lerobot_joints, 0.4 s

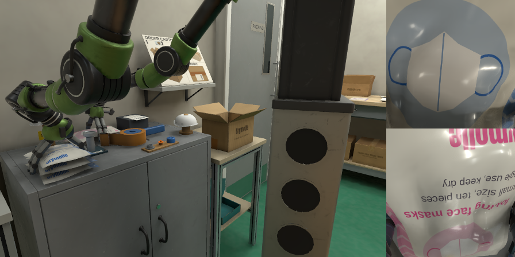R joints 1 34 46 -6 -40 -155, 730 -211 136, 3 17 -98, -95 32 2, 126, tips 0 -81 142, 12 80 144, -12 79 144. L joints -10 24 62 40 -88 78, 598 55 132, 9 -2 -100, -31 -95 -1, 126, tips 0 87 139, 12 -86 139, -12 -86 139. Torso joints 784. Base. Camera -95 540 436, 39 -88 -25, -91 -41 -1
{"right_j1.pos": 0.7, "right_j2.pos": 34.1, "right_j3.pos": 45.6, "right_j4.pos": -5.6, "right_j5.pos": -40.0, "right_j6.pos": -155.4, "right_grip.pos": 100, "right_thumb_x.pos": 0.0, "right_thumb_y.pos": -80.8, "right_thumb_z.pos": 142.3, "right_index_x.pos": 11.5, "right_index_y.pos": 79.5, "right_index_z.pos": 143.5, "right_middle_x.pos": -11.5, "right_middle_y.pos": 79.1, "right_middle_z.pos": 143.7, "left_j1.pos": -10.3, "left_j2.pos": 24.0, "left_j3.pos": 61.9, "left_j4.pos": 39.6, "left_j5.pos": -87.9, "left_j6.pos": 77.9, "left_grip.pos": 100, "left_thumb_x.pos": 0.0, "left_thumb_y.pos": 86.6, "left_thumb_z.pos": 138.7, "left_index_x.pos": 11.5, "left_index_y.pos": -86.1, "left_index_z.pos": 139.4, "left_middle_x.pos": -11.5, "left_middle_y.pos": -86.1, "left_middle_z.pos": 139.1, "t1.pos": 784.4, "forward.pos": 0.0, "left.pos": 0.0, "turn_left.pos": 0.0}

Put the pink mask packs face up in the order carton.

{"right_j1.pos": 0.7, "right_j2.pos": 34.0, "right_j3.pos": 46.2, "right_j4.pos": -5.5, "right_j5.pos": -40.5, "right_j6.pos": -155.6, "right_grip.pos": 93, "right_thumb_x.pos": 0.0, "right_thumb_y.pos": -62.6, "right_thumb_z.pos": 149.9, "right_index_x.pos": 11.5, "right_index_y.pos": 64.8, "right_index_z.pos": 149.3, "right_middle_x.pos": -11.5, "right_middle_y.pos": 64.9, "right_middle_z.pos": 149.6, "left_j1.pos": -10.3, "left_j2.pos": 23.9, "left_j3.pos": 62.8, "left_j4.pos": 39.6, "left_j5.pos": -88.5, "left_j6.pos": 78.4, "left_grip.pos": 100, "left_thumb_x.pos": 0.0, "left_thumb_y.pos": 77.3, "left_thumb_z.pos": 144.4, "left_index_x.pos": 11.5, "left_index_y.pos": -76.2, "left_index_z.pos": 145.0, "left_middle_x.pos": -11.5, "left_middle_y.pos": -78.1, "left_middle_z.pos": 144.1, "t1.pos": 784.4, "forward.pos": 0.0, "left.pos": 0.0, "turn_left.pos": 0.0}
